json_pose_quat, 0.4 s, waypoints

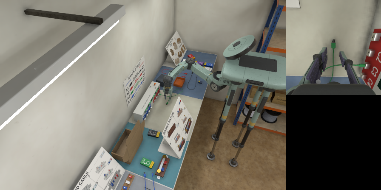R 653 181 64, 0 0 -100, 100 2 0, 37. Base. Camera 197 1523 1517, 34 -63 -70, -91 -41 -8
{"arm": {"position": [0.653, 0.181, 0.064], "rotation": [0.001, -0.701, -0.714, 0.003], "gripper": 0.037}, "base": [0.000, 0.000, 0.000]}

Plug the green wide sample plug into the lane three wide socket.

{"arm": {"position": [0.653, 0.182, 0.019]}}
